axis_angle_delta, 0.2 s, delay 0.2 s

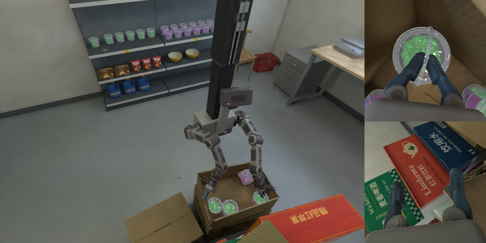R 476 -307 663, 49 -72 -50, -28 42 -87, 72. L 578 140 534, 44 16 -88, 34 -94 0, 0. Base. Camera 906 -642 1944, -64 26 -72, 37 93 0

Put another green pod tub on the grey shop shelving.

right position: 0.0 0.0 0.0; rotation: 0.50 0.17 -0.85 0.2
left position: -0.8 -0.5 6.3; rotation: -0.03 0.00 -1.00 2.0
